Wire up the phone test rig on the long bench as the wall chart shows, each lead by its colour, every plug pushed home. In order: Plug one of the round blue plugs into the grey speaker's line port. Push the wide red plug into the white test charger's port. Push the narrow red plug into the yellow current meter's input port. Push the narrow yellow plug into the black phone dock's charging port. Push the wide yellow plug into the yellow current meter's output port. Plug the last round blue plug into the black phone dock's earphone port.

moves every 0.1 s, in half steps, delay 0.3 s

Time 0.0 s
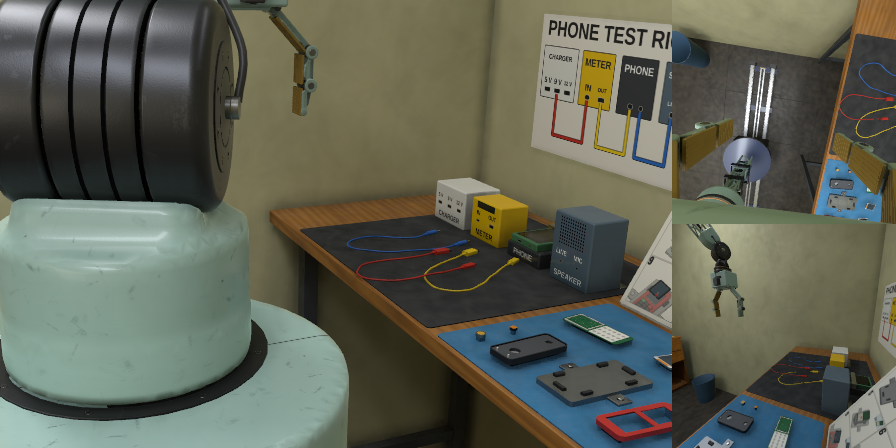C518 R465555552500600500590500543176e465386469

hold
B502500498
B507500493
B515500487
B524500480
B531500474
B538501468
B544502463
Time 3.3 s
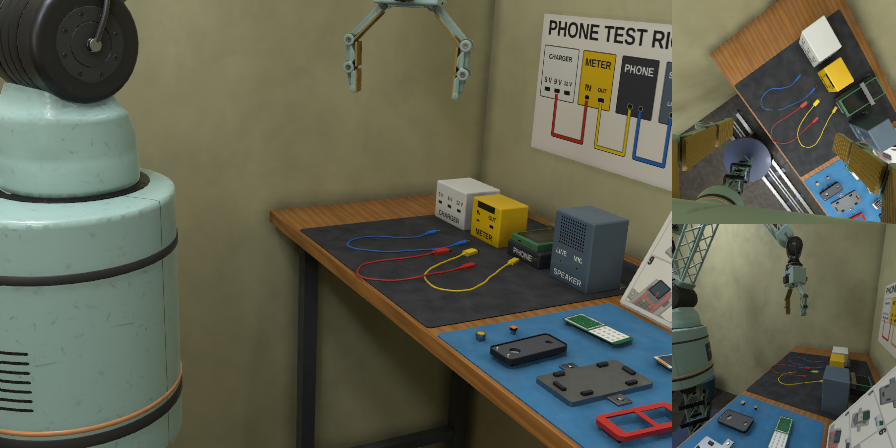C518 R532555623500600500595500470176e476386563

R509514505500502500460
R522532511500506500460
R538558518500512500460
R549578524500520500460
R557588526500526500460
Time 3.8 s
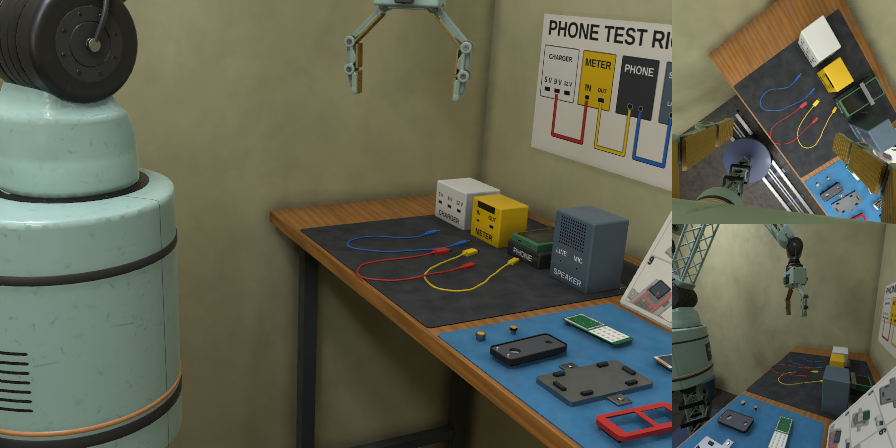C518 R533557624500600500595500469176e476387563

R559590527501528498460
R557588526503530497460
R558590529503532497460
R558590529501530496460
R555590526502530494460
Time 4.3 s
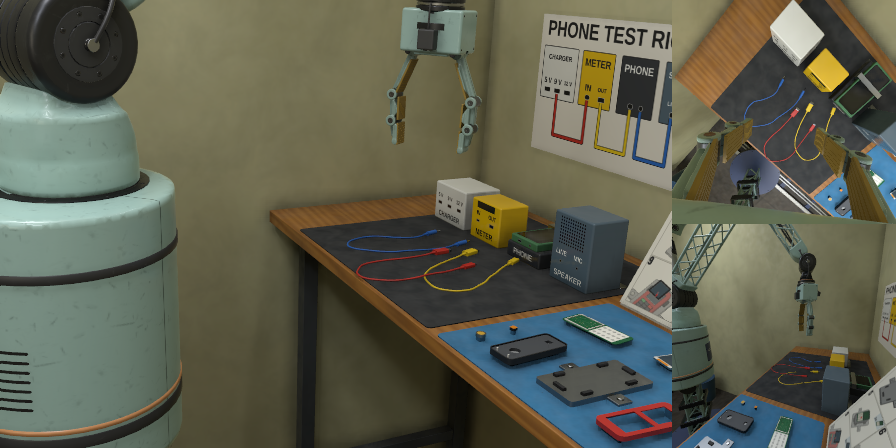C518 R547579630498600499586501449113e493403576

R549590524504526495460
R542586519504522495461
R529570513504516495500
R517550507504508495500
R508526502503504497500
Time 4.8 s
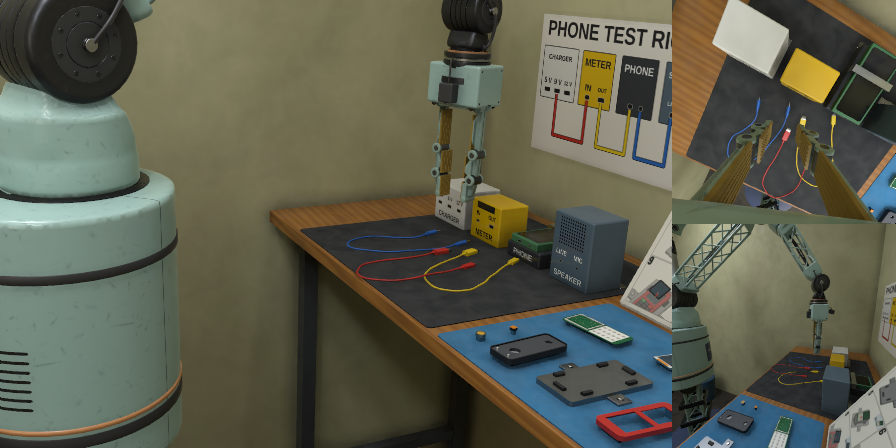C518 R562604637498600498569500428041e509424588

R503514503
hold
hold
R502500501501500498500
hold
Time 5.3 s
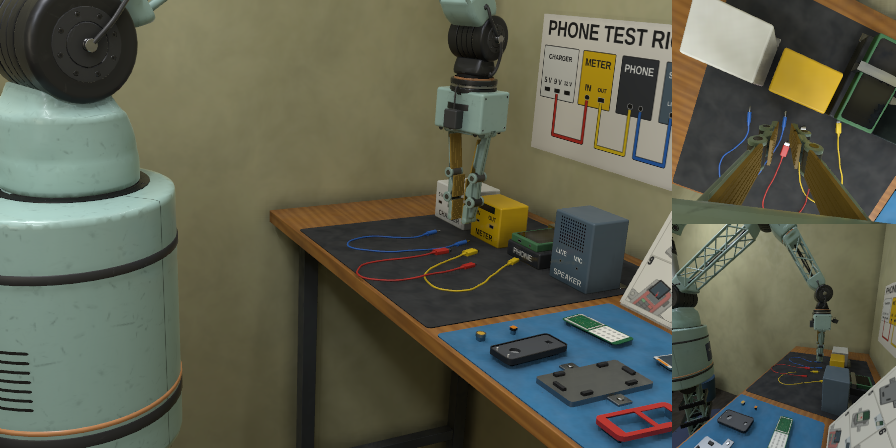C518 R565614639499600499564500423023e515434592

R500500500
R500502500
R501514498
R501530498
R501544498
R499552497
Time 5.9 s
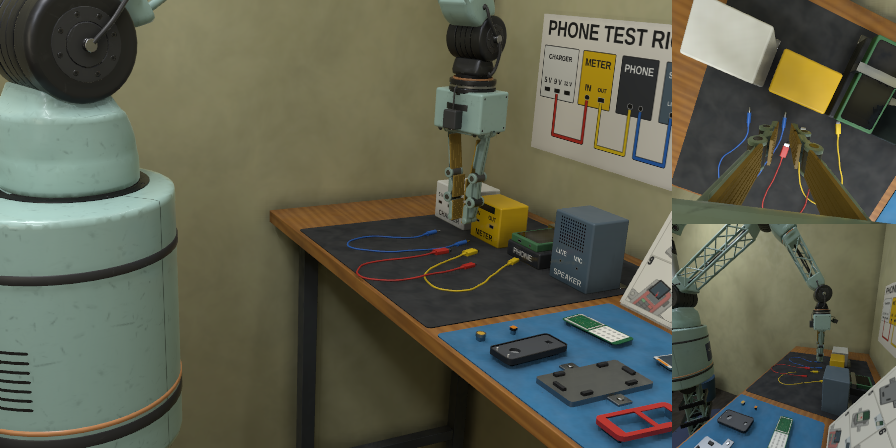C518 R566614639500600500564500423023e515434592

R500544500
R500530500
R500514500
R500506500
R500502500
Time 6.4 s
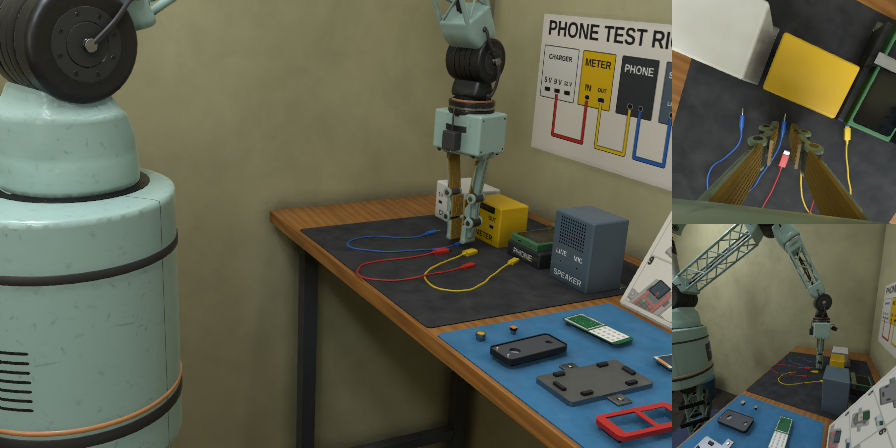C518 R566625639500600499564500423023e519442595

hold
hold
R500502500500500500490
R500502500500500500490
R500502500500500500490
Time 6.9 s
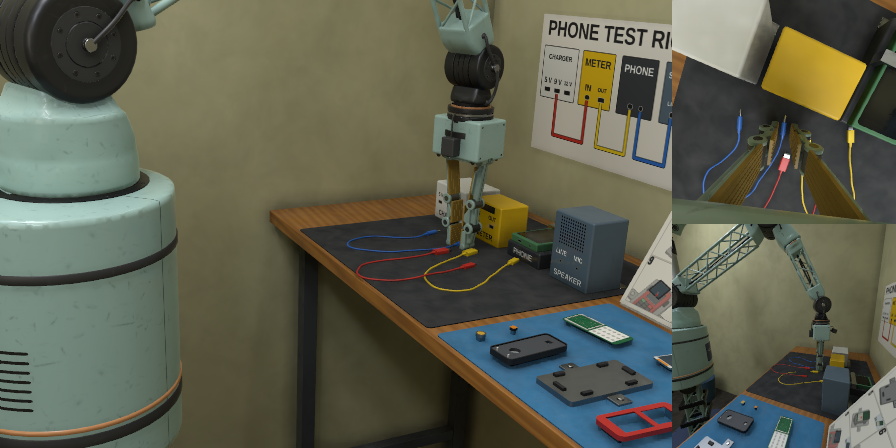C518 R566627639500600500564500423023e519443595

R500500500500500500487
hold
hold
hold
hold
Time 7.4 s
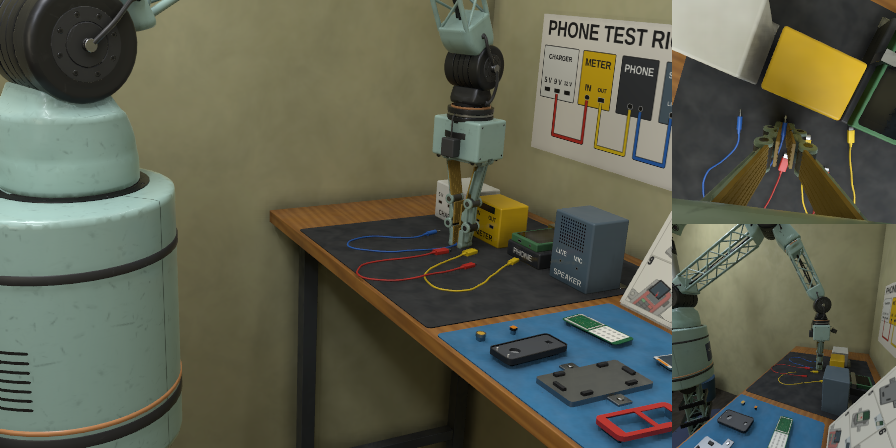C518 R566627639500600500564500423008e519443595

R504484493
R507470483
R513460471500502500500
R519464460499504502500
R524474449499508502500
R532486439499510502500
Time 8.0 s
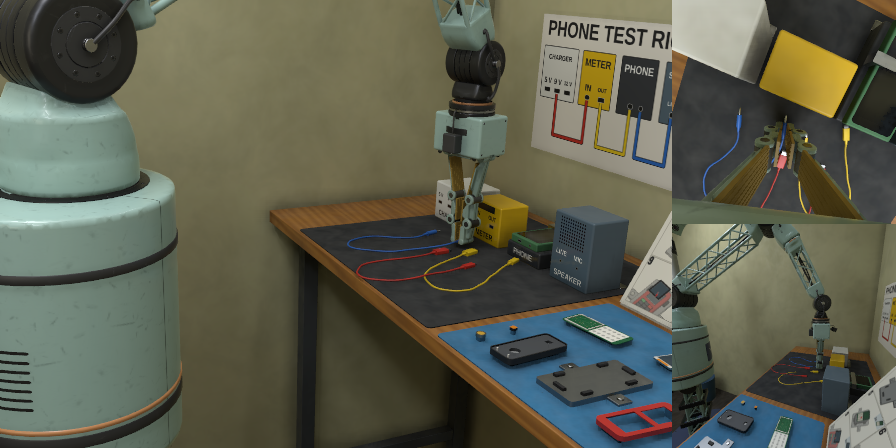C518 R566624637500600500564500423007e519440594

R541496423497514501500
R549500411498518499500
R553498405498518499500
R551500405498518499500
R548500406498516499500
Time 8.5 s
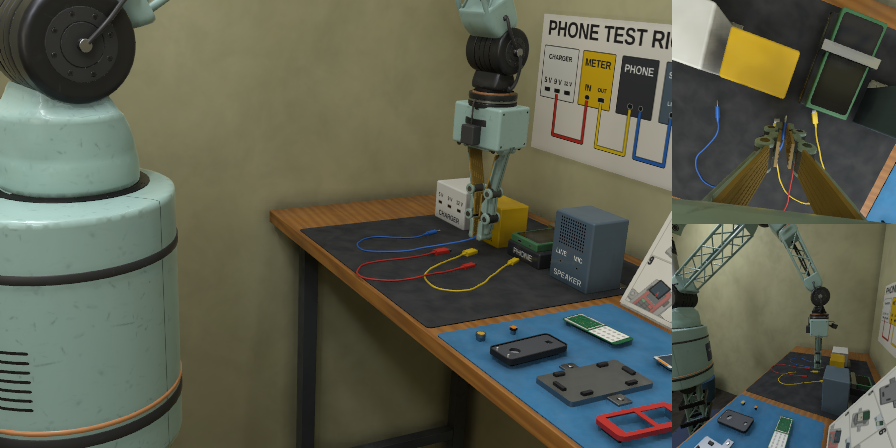C518 R574618621500600500558501418007e524434582

R546500414498514499500
R540500431496510499500
R534502450
R529502469
R520502483
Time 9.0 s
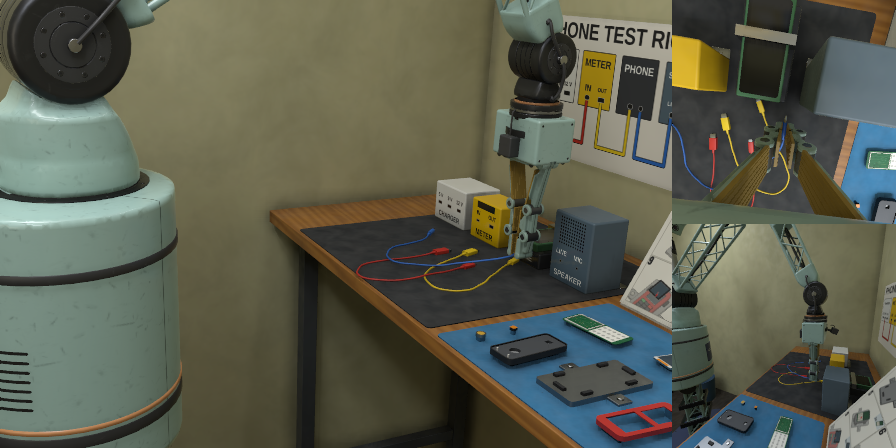C518 R588618596499600502544502410007e534433565

R513502492
R508500496
hold
hold
hold
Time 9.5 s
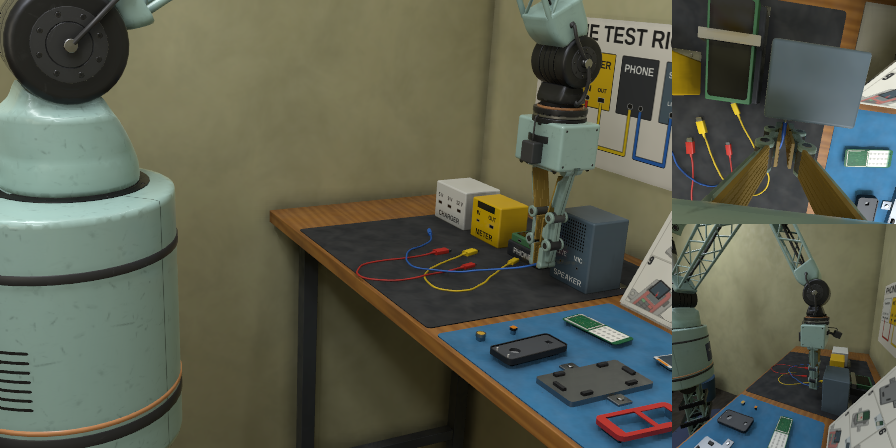C518 R594618587499600500542500409007e538434559

R501500504
R500500508
R501500509
R506500508
R509500505
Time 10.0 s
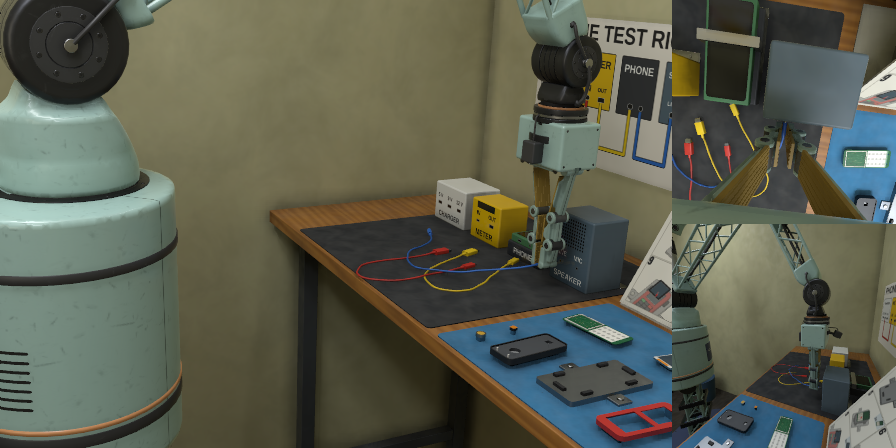C518 R595618587500600500542500409007e538434560

R509502505
R509502505
R511500505
R515500507
R518500508503500497500
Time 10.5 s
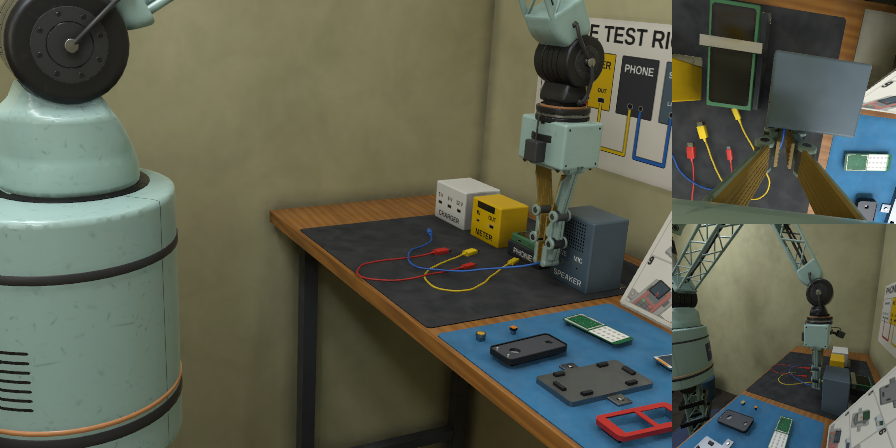C518 R596618589500600499542500409007e538436561

R500500500501500498500
R500500500501500496500
hold
R502500501
hold
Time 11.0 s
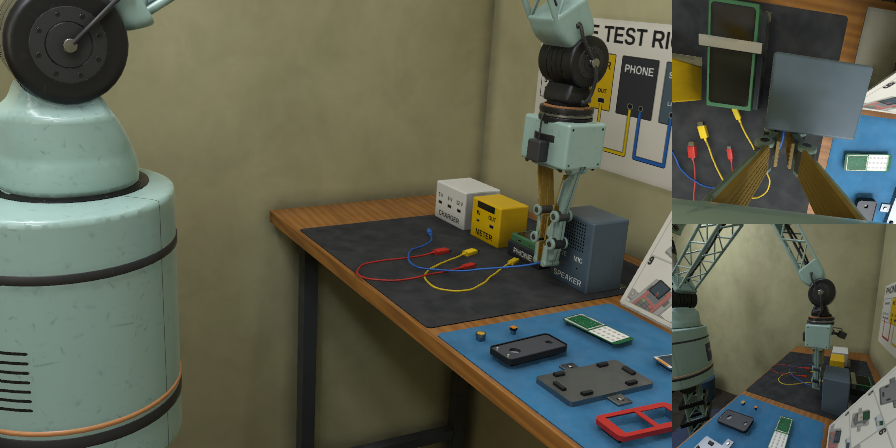C518 R596618589498600499542500409007e539436560

hold
R502500501501500498500
R501500498
R499500497
R501500496
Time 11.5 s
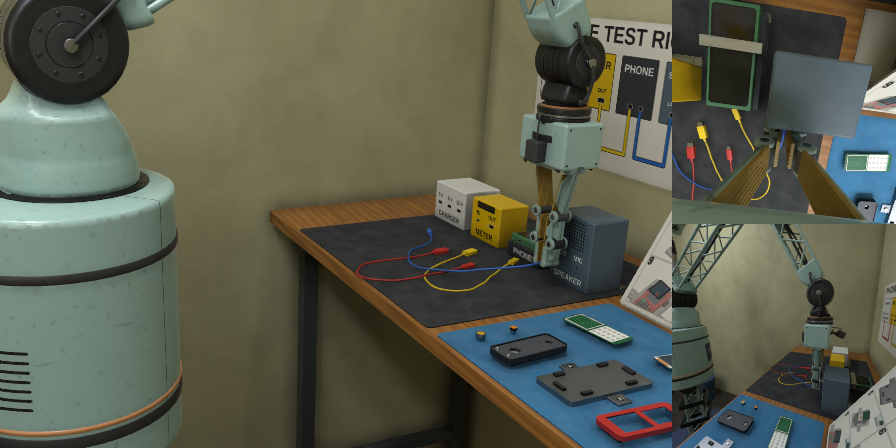C518 R596618589499600499542500409007e538436560

R501500496
R504500499
R508500502
R510500503
R510500503
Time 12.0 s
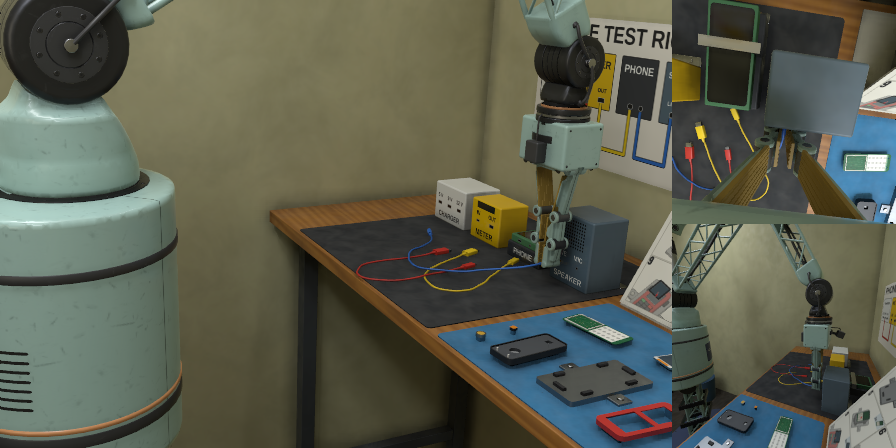C518 R597618589500600500542500409007e538435560

R511500505
R511500505
R511500505
R513500506
R515500507
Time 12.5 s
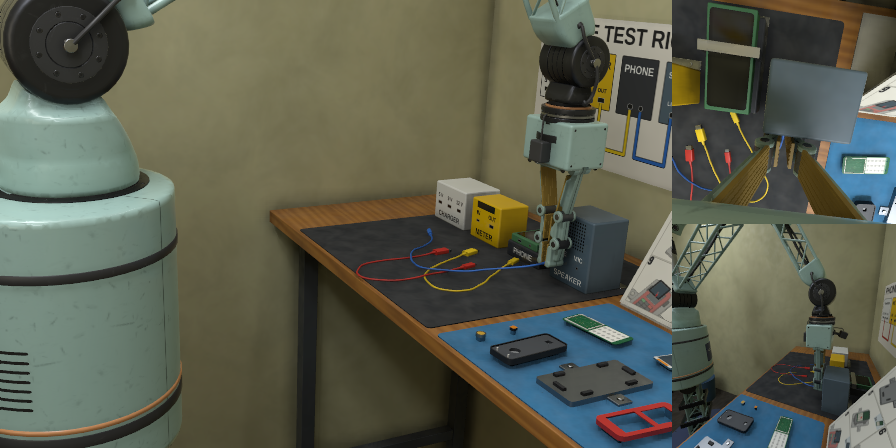C518 R598618590499600499542500409007e539436560

R515500507
hold
R500500500499500502500
R500500500501500498500
R500500500500500500500
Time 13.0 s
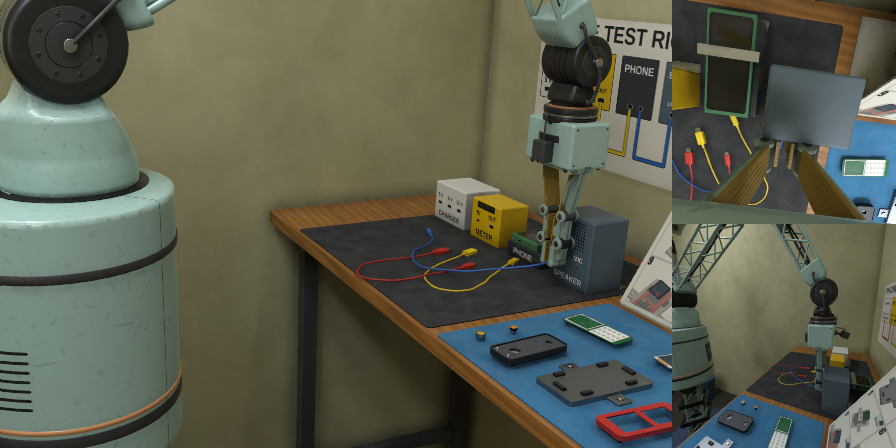C518 R600618590500600499542500409007e540437561

hold
hold
hold
R500500500501500498500
R500500500501500498515
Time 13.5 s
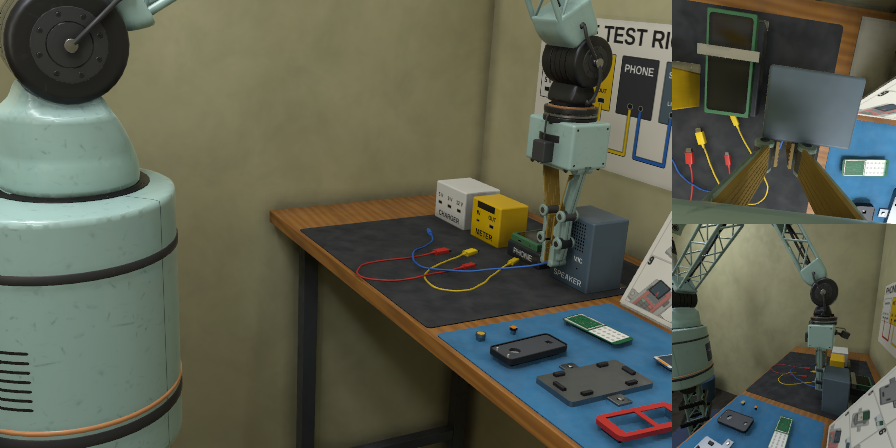C518 R600618590500600499542500409007e539437560

R500500500500500500511
hold
R500500500
R500496500
R497486497
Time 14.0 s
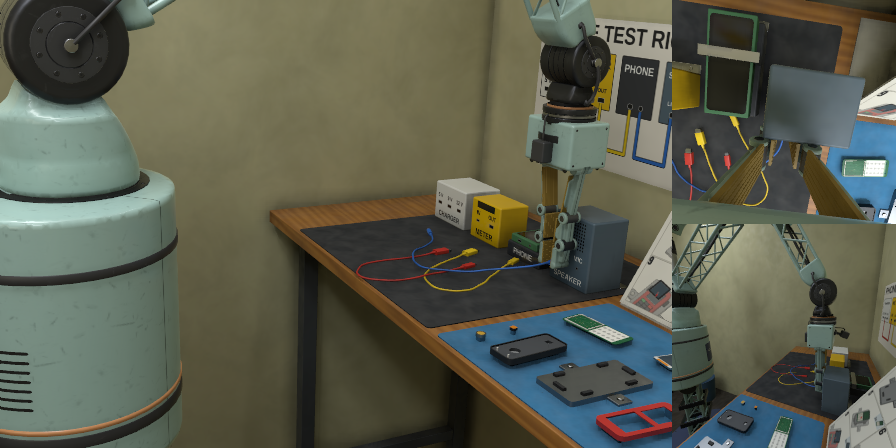C518 R600618590500600500542499409022e539437560

R492474498500500500511
R482468503
R473470513
R458480529500498500500
R443494543
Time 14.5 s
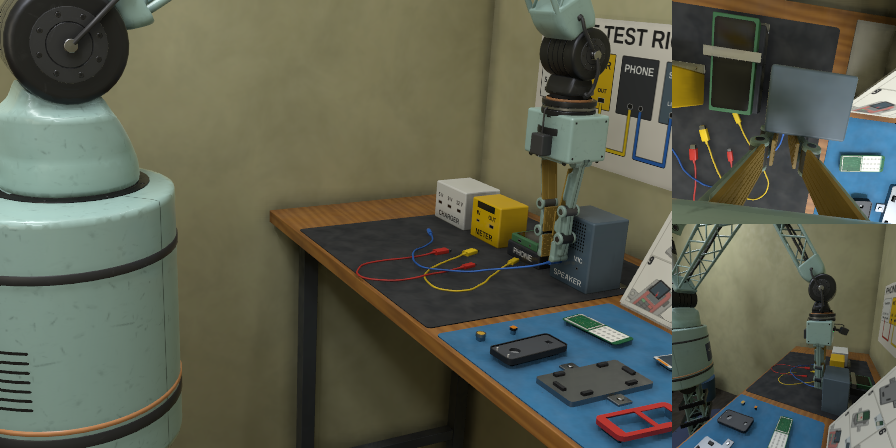C518 R598614590501600500542500409019e538434560

R431502554499496502500
R425500560
R422500563499496502500
R420502563499494502500
R420502561501494503500
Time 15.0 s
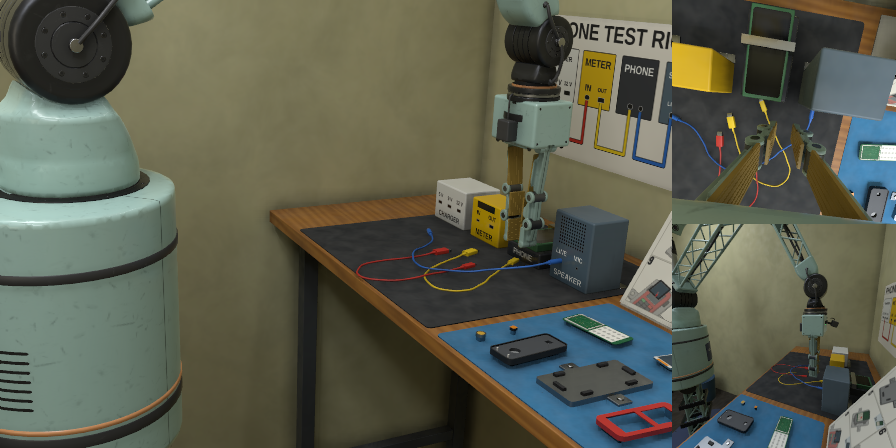C518 R584611600501600500544499410029e529428566

R422502562501496503500
R428502557501496503500
R434504551
R450506539
R469508526501498503500
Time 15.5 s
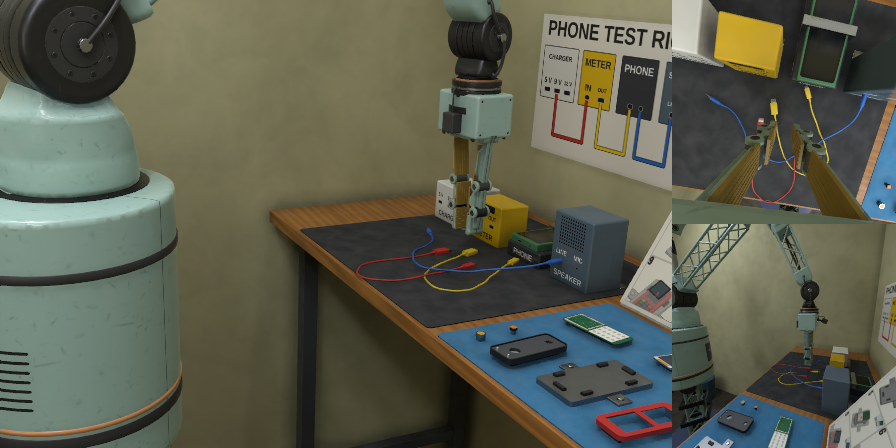C518 R562612618501600499548499412029e517425580

R484508512
R494506505
hold
R500500500
hold
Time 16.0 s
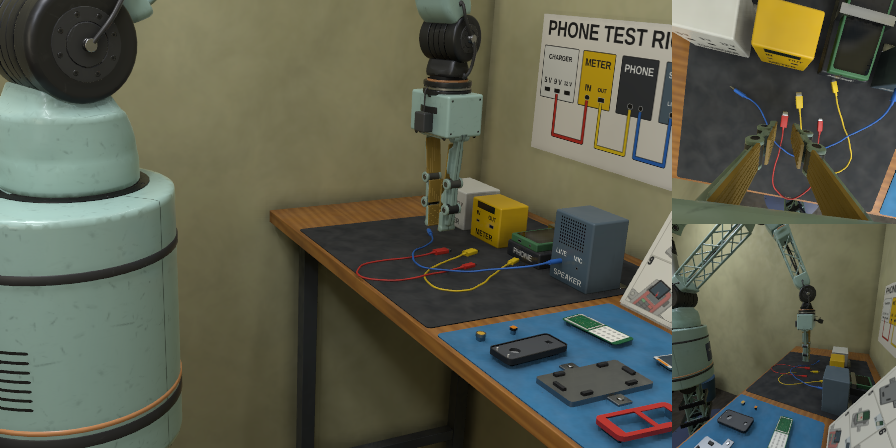C518 R552613625501600499549499413029e510425588

hold
R500516500
R503530499
R503546499
R503552499
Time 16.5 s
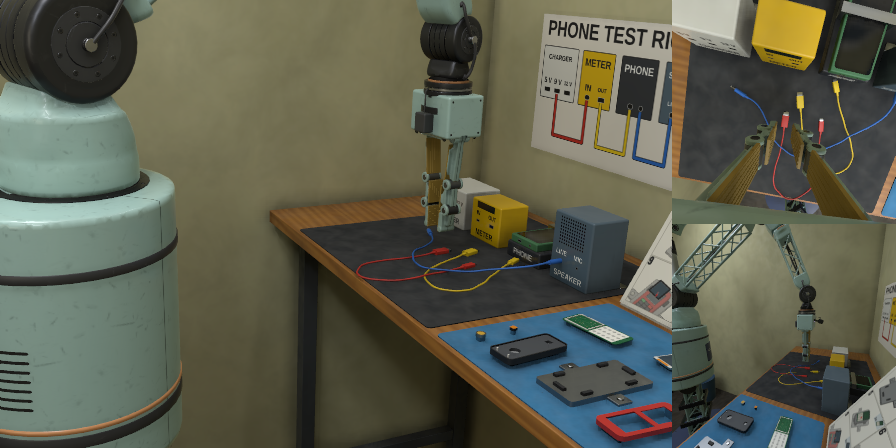C518 R552614626500600500549500413029e511425587

R502544501
R500530500
R500514500
R500506500
R500502500
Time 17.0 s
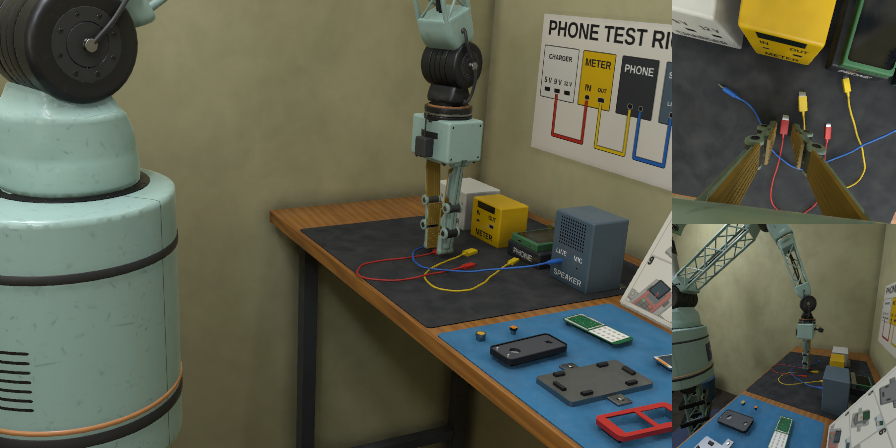C518 R553626625500600499549499413029e516434591

hold
R500502500500500500470
hold
hold
hold
hold
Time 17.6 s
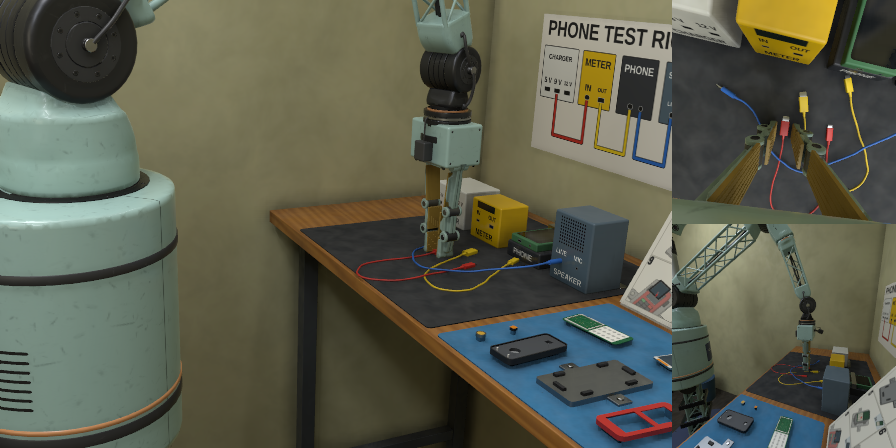C518 R553627625500600500549500413029e516435592

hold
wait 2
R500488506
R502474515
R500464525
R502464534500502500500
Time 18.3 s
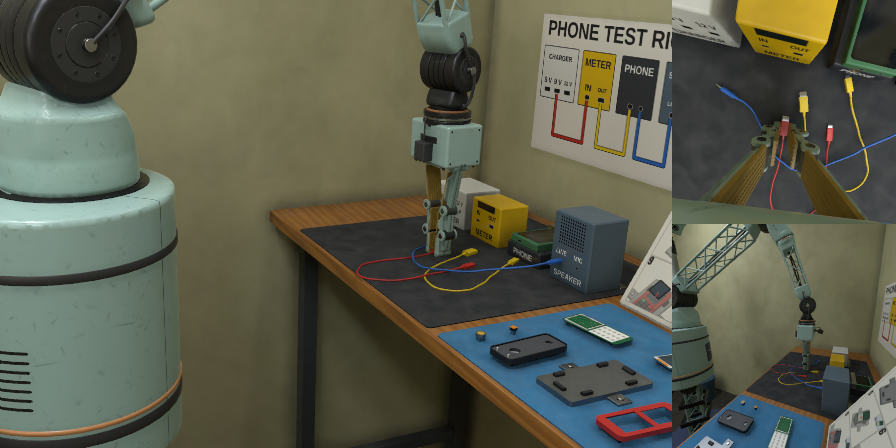C518 R553627625500600500549500413015e516435592

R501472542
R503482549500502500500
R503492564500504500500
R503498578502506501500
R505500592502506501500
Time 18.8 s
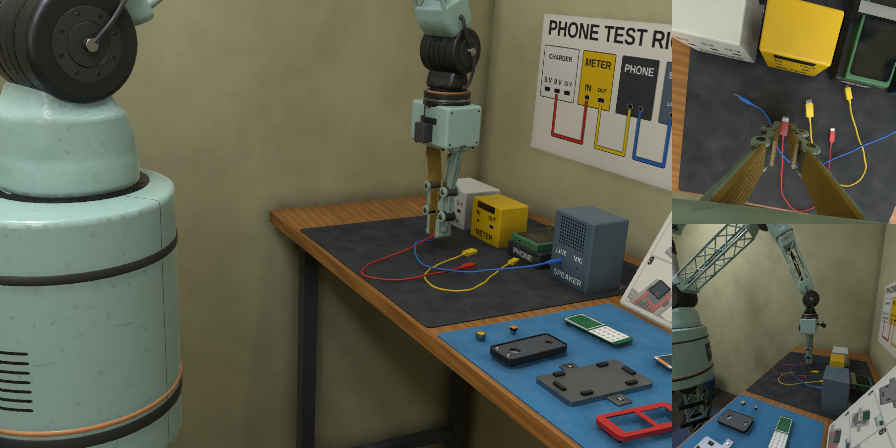C518 R553619633500600500548499412016e512431593

R506500596503506499500
R504502589503504499500
R505502579505504497500
R504502562
R505500545
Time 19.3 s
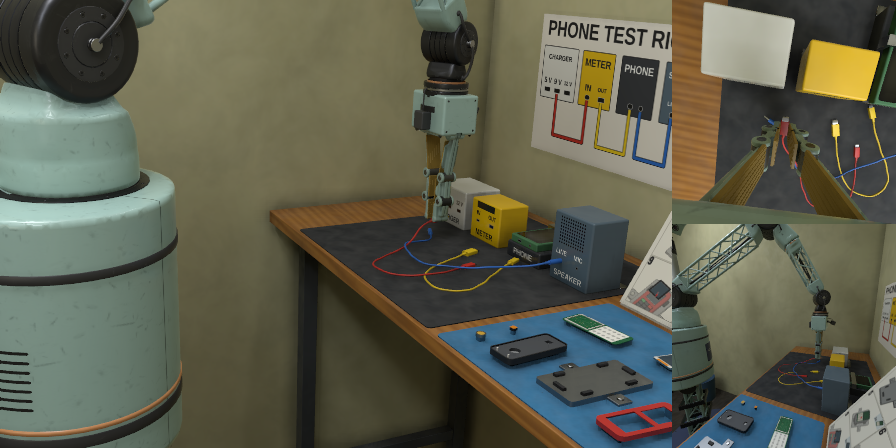C518 R554617655499600498544499410015e508439603

R505502531
R504504522
R503502511
R502500507
hold
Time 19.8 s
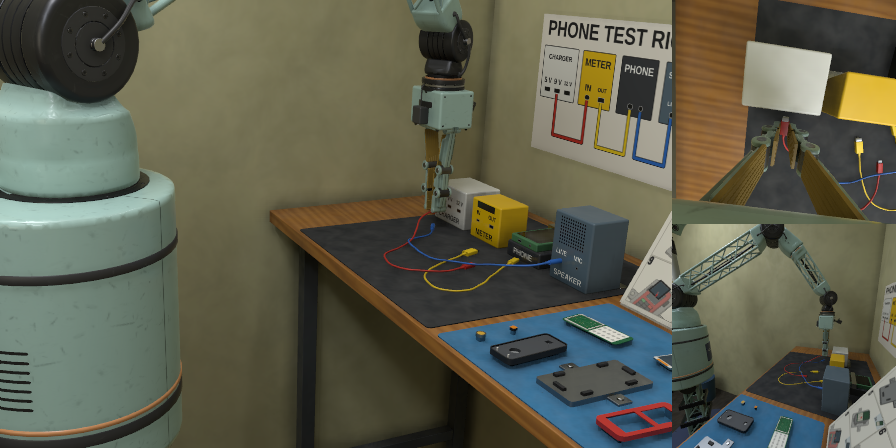C518 R556618670500600499542499409015e506445610

hold
hold
hold
hold
hold
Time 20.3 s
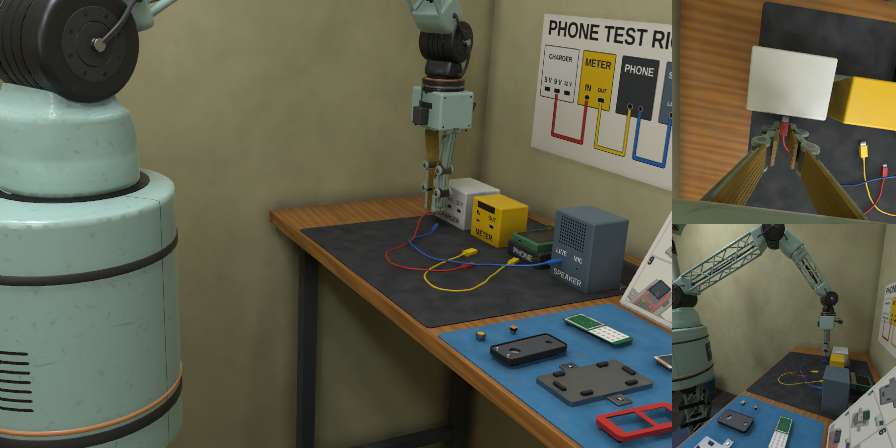C518 R556618672500600500542500409015e506446610

R503500505
R504500508
R506500508
R507500504
R510500503
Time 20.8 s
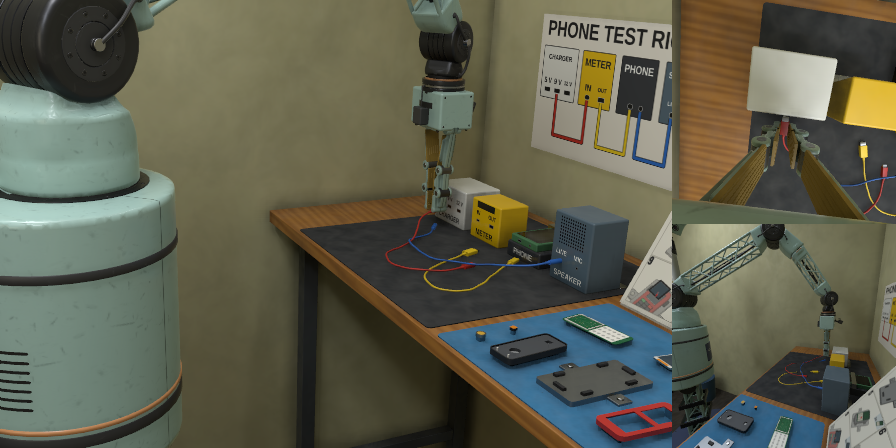C518 R556618672500600500542500409015e506446610

R510500503
R509500505
R509498505
R511500505
R514500509
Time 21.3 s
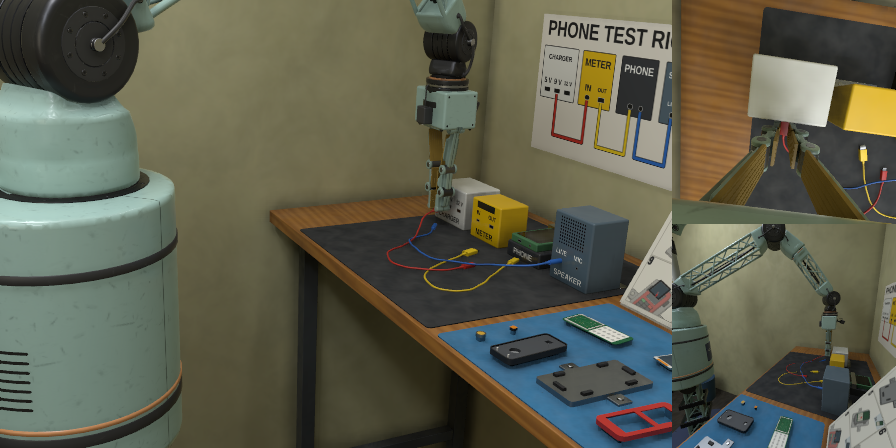C518 R558618674500600500542500409015e507448611

R516500509
R500500500501500498500
hold
hold
hold
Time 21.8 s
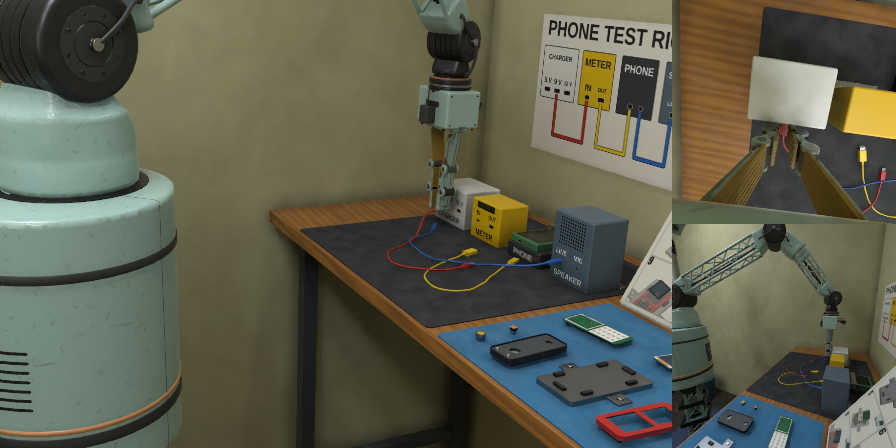C518 R559618674498600499542500409015e508450611

hold
hold
R502500501501500498500
R504500501
R508500502501502498500
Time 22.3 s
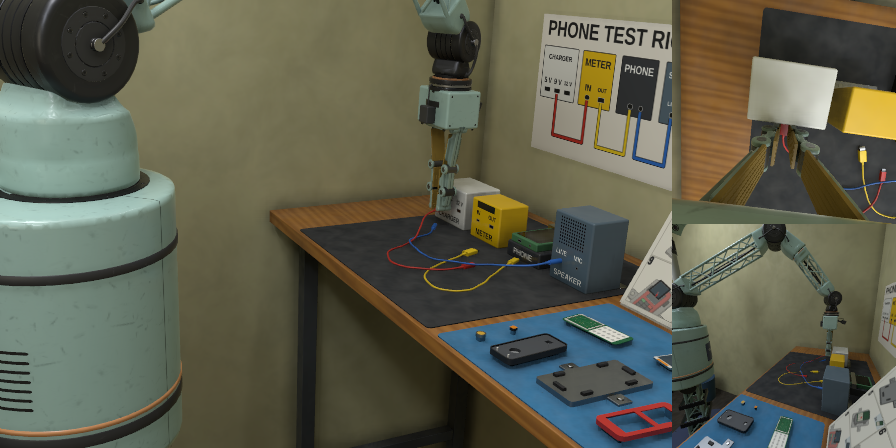C518 R559618674499600499542500409015e508449611

R511500504
R513500504501500498500
R517500507
R500502500501500498500
R500502500
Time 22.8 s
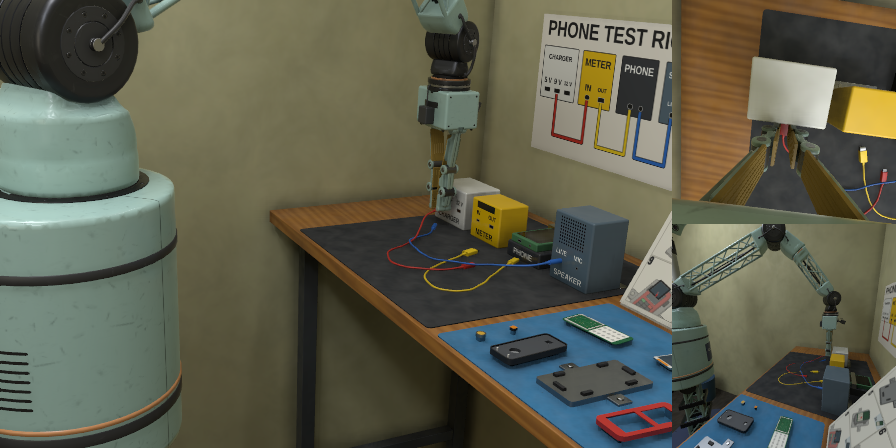C518 R559618674500600500542500409015e508449611

hold
hold
hold
hold
hold
